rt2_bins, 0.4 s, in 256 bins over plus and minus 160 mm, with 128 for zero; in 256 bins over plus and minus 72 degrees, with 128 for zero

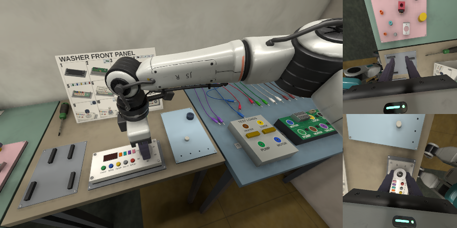R 378 98 60, 0 0 -100, -95 -31 0, 43. L 300 468 147, 0 0 -100, 95 31 0, 38. Base. Camera 151 3 449, 71 3 -70, 4 -100 0

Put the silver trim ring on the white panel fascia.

0 128 128 122 128 128 128 139 128 128 128 128 128 128 179 128 128 128
